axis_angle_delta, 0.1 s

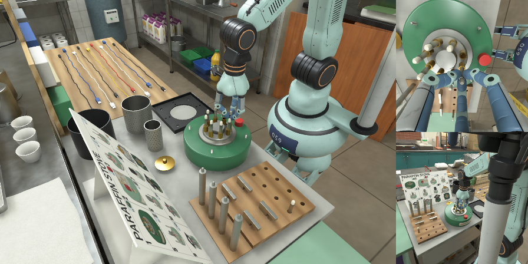R 331 -17 144, 0 0 -100, -88 47 0, 5, tips 0 -10 146, 8 5 146, -10 5 146. Base. Camera 789 478 627, -43 -64 -64, -83 56 0

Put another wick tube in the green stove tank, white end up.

position: 0.0 0.0 -0.5; gripper: 0.0; thumb: 0.0 0.9 -0.5; index: -1.2 -0.7 -0.8; middle: 1.2 -0.7 -0.7
base: 0.0 0.0 0.0
